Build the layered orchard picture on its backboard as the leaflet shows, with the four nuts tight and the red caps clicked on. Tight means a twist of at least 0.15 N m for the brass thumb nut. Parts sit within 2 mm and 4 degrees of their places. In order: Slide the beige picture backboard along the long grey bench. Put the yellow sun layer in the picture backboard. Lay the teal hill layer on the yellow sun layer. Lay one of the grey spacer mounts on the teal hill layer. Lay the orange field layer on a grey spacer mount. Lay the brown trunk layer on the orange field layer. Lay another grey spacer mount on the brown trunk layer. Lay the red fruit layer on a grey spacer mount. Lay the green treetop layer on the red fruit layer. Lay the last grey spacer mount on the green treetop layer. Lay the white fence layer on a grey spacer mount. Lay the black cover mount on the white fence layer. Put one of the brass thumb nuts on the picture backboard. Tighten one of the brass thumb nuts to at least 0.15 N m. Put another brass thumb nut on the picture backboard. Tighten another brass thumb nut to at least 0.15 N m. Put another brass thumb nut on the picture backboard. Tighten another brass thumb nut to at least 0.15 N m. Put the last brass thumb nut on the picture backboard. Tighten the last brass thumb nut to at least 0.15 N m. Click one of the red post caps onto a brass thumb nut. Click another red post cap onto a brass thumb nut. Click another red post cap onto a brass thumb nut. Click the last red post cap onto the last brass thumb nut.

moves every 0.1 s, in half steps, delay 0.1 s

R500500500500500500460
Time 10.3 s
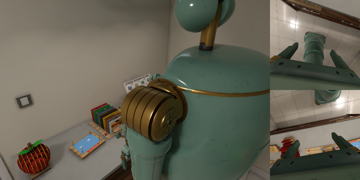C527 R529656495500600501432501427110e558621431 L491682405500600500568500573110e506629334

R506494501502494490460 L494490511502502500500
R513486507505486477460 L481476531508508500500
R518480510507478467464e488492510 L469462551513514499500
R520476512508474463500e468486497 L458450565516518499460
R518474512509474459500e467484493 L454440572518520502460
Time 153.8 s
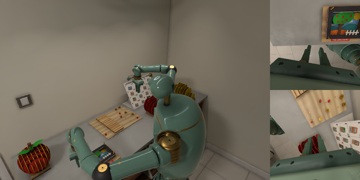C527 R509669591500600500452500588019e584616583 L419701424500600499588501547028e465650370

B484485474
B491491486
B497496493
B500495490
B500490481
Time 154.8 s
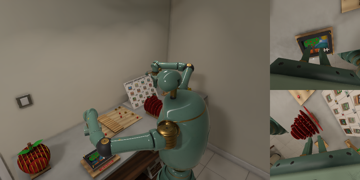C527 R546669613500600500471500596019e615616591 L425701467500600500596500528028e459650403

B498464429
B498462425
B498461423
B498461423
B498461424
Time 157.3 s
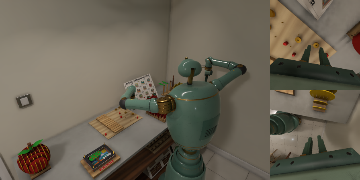C527 R676669637500600500537500593019e715616576 L485724595500600500595500469034e475663524

L500518498
L500506498
L500502498
hold
L500500500
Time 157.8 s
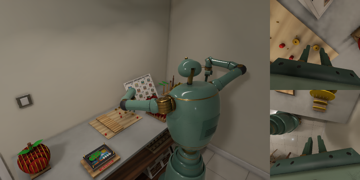C527 R676669637500600500537500593019e715616576 L485728595500600500595500470034e476665524

hold
hold
L501502496500518500500
L504506493500538500500
L504510489500550500500
L504514489500554500500
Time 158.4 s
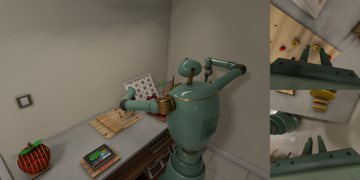C527 R676669637500600500537500593019e715616576 L486729595500600500588500452034e476667523

L503520495500536500500
L502526498500514500500
L500518498500504500500
L500508498500500500466
hold
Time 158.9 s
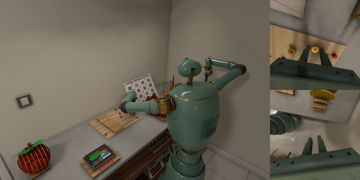C527 R676669637500600500537500593019e715616576 L486734593500600500575500433034e476670522

hold
hold
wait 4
L500472500
L500440500500498500500
L498414498500484500500
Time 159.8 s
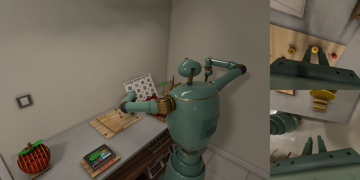C527 R676669637500600500537500593019e715616576 L486730594500600500575500434022e475666522

L498402491500468500500
L489410467498448500500
L480430441498432498500
L471462416498424498500
L463488402498422500500
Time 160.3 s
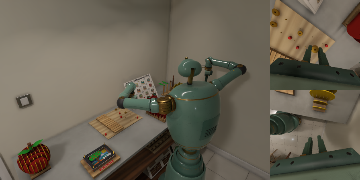C527 R676669637500600500537500593019e715616576 L484709587500600501594501466022e470655515

L463498396498422500500
L463498396498424500500
L463500396498424498500
L463500396498422498500
L463500394498422500500
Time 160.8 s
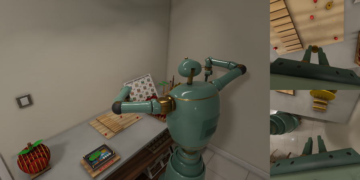C527 R676669637500600500537500593019e715616576 L473707556500600501590500545022e466649481

L463500396498424500500
L463500396498424500500
L463500396498422500500
L463500396500424500500
L463500396500424500500
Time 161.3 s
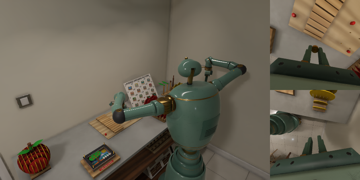C527 R676669637500600500537500593019e715616576 L463708531500600500543500590022e472648459

L463500396498424500500
L462500398498424500500e547496432
L462498398498424500500e550498435
L464500398498426500500e548496445
L464500398498426502500e547492453
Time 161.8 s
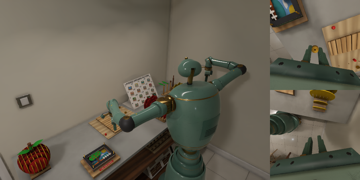C527 R676669637500600500537500593019e715616576 L452708500501600500464500593022e488646435

L462498398500424502500e543490460
L462498398500424500500e540490465
L462500398498426500500e534492472
L462500398498426502500e529490479
L462498400498426502500e524486485
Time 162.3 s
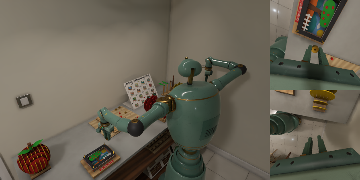C527 R676669637500600500537500593019e715616576 L443708474501600500415500552022e497644427

L464498400500426502500e517490489
L464498398500424502500e508496493
L462500398498424500500e504492499
L462500400498428502500e493494505
L466506411498442502500e488502508
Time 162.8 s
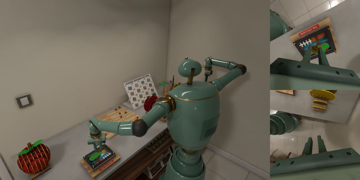C527 R676669637500600500537500593019e715616576 L432708446501600501402501482022e501642425

L472512427498460502500
L484518458498478502500
L495524487
L498518500
L500508502
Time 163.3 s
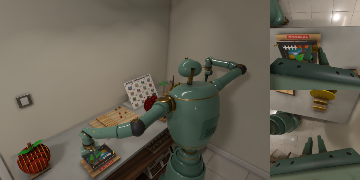C527 R676669637500600500537500593019e715616576 L427712430500600500413500450022e498643427

hold
L500502500
hold
hold
hold
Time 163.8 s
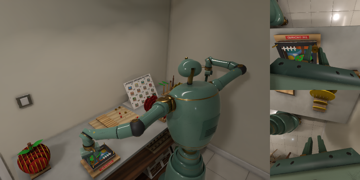C527 R676669637500600500537500593019e715616576 L426713430500600500413500450022e497643427

L500508502
L499518504
L499518504
L500514502
L500510500
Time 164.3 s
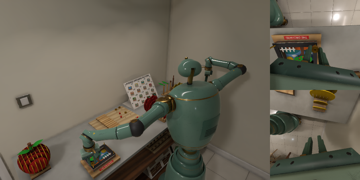C527 R676669637500600500537500593019e715616576 L426717431500600499413500451022e497644427

L502508500
L500506500
hold
hold
L500508500
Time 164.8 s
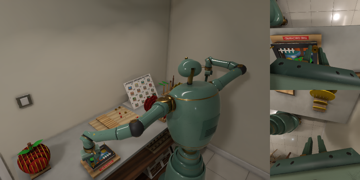C527 R676669637500600500537500593019e715616576 L426718431500600500413500451022e496645427

L500518500
L500520500
L500516500502508500500
L502510500502546500500e503520496
L500504500500588500500e503524496
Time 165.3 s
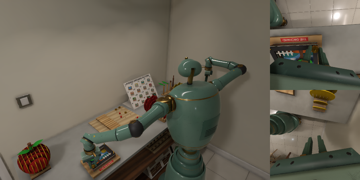C527 R676669637500600500537500593019e715616576 L426722431500600500407500464022e496647428

L500504500500606500500
L502504500500610500500
L502504500500610498500e502526498
L502504502500610498500
L502504502500610500500
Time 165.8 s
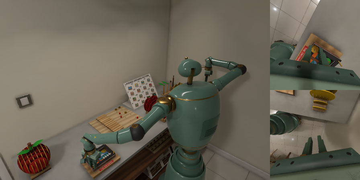C527 R676669637500600500537500593019e715616576 L426722431500600500415500553022e497651427

L502504500500612498500e502524500
L502504500500612498500
L502504502500610498500
Re500500502 L502506502500610498500e502522502
L502506502502610498500
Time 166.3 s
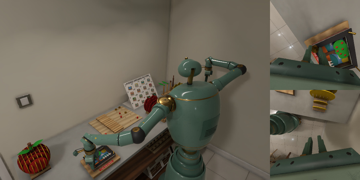C527 R676669637500600500537500593019e715616576 L426722431500600500514500599022e498658427

L502506502502610498500
L502506502500610500500e502524502
L502506502500610500500
L502506502502610498500e501520504
L502506502500610498500
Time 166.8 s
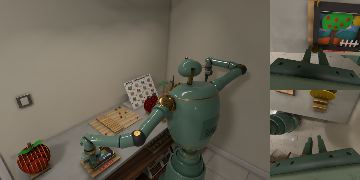C527 R676669637500600500537500593019e715616576 L426722430500600500592500538022e499663428

L502506502500612498500e501524506
L502506502502612498500
L502504502502610498500
L502504502502610500500e503520505
L502506502502610500500
